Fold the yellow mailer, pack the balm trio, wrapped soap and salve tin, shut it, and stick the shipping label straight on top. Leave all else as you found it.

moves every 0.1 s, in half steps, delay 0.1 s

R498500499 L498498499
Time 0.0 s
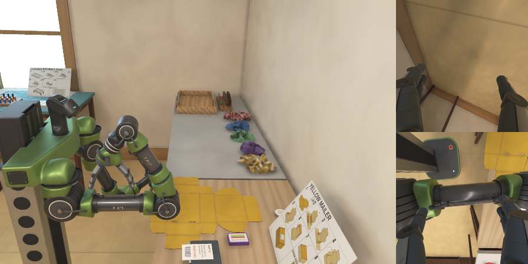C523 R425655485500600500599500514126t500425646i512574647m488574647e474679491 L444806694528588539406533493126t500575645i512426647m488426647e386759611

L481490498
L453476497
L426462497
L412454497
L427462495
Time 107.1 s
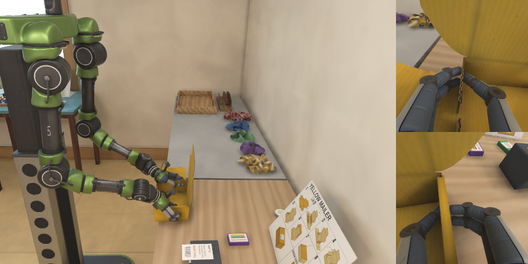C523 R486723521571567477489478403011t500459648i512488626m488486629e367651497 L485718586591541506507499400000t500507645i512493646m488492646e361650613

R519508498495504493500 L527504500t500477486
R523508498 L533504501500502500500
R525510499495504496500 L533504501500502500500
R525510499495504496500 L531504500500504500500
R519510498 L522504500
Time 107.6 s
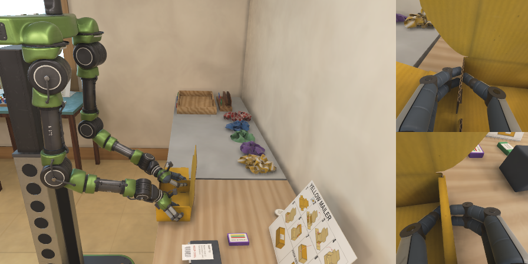C523 R489723521571566476488478403011t500459648i512488626m488486629e370651498 L490718585591541505505499400000t500506644i512493646m488492646e365651612

hold
L506504501
R504510497496502494500
hold
hold
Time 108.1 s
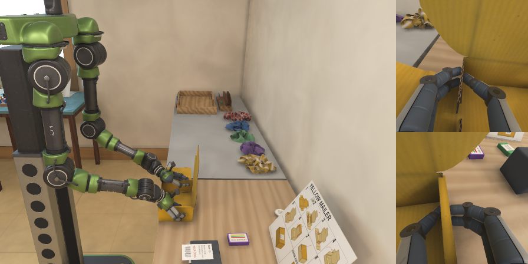C523 R491723521571566475487478403011t500459648i512488626m488486629e372651498 L492718585591542503504499400000t500506644i512493646m488492646e368651611

hold
Lt500511500i500491499m500491499
Lt500518503i500492499m500492499
Lt500528507i500492499m500492499
Lt500528505i500490500m500490500
Lt500529502i500487501m500487501
Lt500525499i500485502m500485502
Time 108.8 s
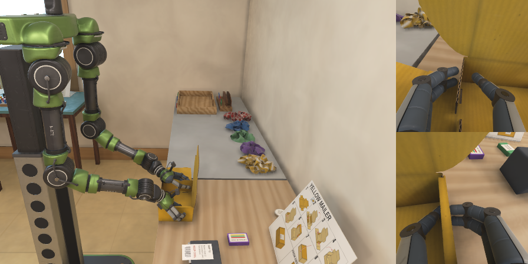C523 R491723521571566475487478403011t500459648i512488626m488486629e372651498 L492718585591542503504499400030t500532650i512485645m488484644e368651611

Lt500523497i500485502m500485502
Lt500516496m500490501
hold
Lm500498500
hold
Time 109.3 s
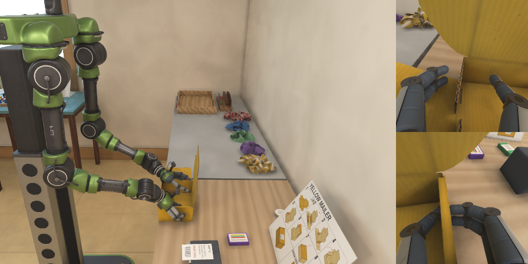C523 R491723521571566475487478403011t500459648i512488626m488486629e372651498 L492718585591542503504499400079t500562646i512467647m488466646e368651611

hold
L485474499499502511500t500494500i500477500m500477500
L469446500499502524500t500501500i500471500m500472500
L457424510502506532500i500474499m500474500
L456424530504510533500t500504500
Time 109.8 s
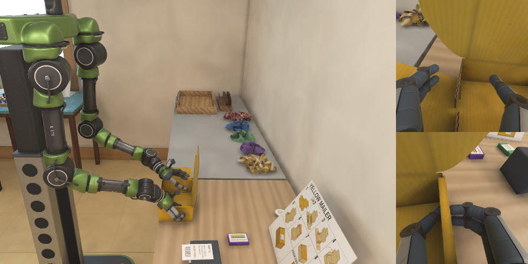C523 R491723521571566476487478403011t500459648i512488626m488486629e371651498 L489713585587549501502499400100t500562646i512445648m488445647e364651612

L467440559510518525500
L480464592515530514500
L491484614518538504500
L499492626519544498500
L501494630520546496500
